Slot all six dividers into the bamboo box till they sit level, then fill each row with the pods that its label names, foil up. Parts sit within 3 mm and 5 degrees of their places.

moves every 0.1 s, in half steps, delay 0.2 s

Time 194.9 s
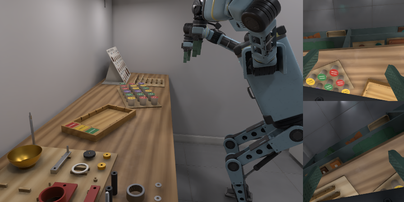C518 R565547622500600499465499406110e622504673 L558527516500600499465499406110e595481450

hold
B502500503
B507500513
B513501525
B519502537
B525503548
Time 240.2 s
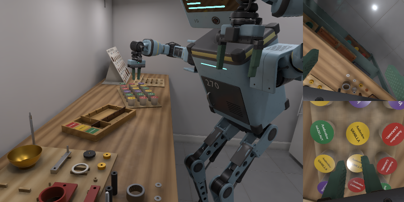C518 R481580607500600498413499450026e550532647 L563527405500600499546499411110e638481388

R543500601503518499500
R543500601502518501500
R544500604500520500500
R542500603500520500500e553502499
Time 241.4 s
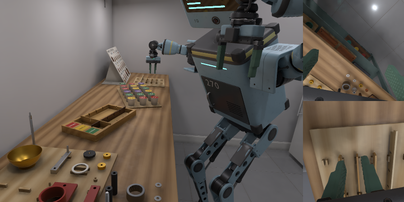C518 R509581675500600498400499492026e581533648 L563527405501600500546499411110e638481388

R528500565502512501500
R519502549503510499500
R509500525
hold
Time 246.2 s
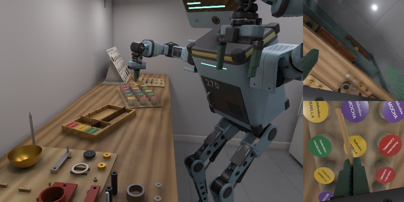C518 R479581593499600499414498450003e540532644 L563527405501600499546499411110e638481388

R468498396497484501500
R471498395499484502500
R471498395499484502500
R471500395500484500500
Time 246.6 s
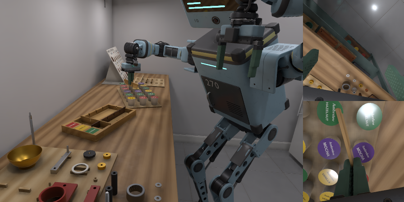C518 R471580567499600499421498438003e516531630 L563527405501600499546499411110e638481388

R472500396500484500500e428494422
R472498396499484502500e437490423
R475496395499484502500
R475498395500484500500
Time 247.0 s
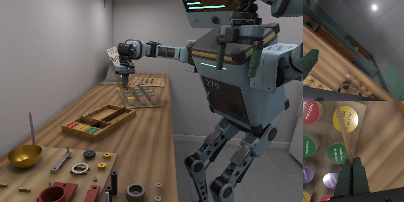C518 R465580544499600499429498429003e500530613 L563527405501600499546499411110e637481388

R475500395500484500500
R475500395499484502500
R476500394499484502500
R475500395499484502500
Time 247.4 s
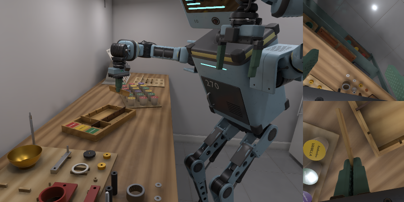C518 R460580524499600499437499422003e491530598 L563527405501600499546499411110e638481388

R475500395500484500500
R475498395500484500500
R476498398499484502500
R478500406499486502500
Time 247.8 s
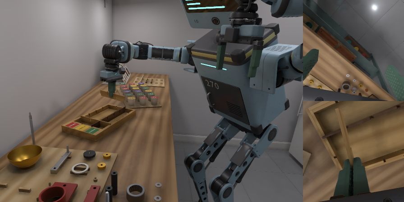C518 R455580501500600499447499415003e485530575 L563527405501600499546499411110e637481388

R481500417499486502500
R485500435499490502500
R487498452500492500500
R491498475
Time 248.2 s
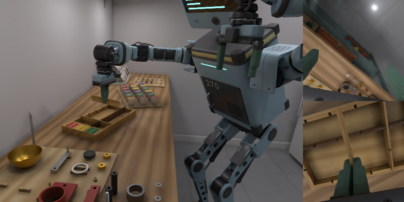C518 R450579481499600499457499410003e486530552 L563527404501600499546499411110e637481388

hold
R499500502
hold
R500504500498500499500
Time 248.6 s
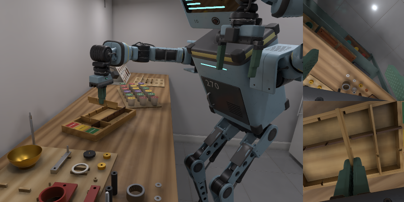C518 R449579477499600499459499409003e488529543 L563527405501600499546499411110e637481388

R500524500497500494500
R502544501497500489500
R502552501495500488500
R500544500494500490500
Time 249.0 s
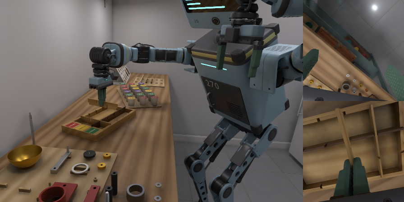C518 R449584477503600497459499409003e488532543 L563527405501600499546499411110e638481388

R500526500497500494500
hold
hold
hold
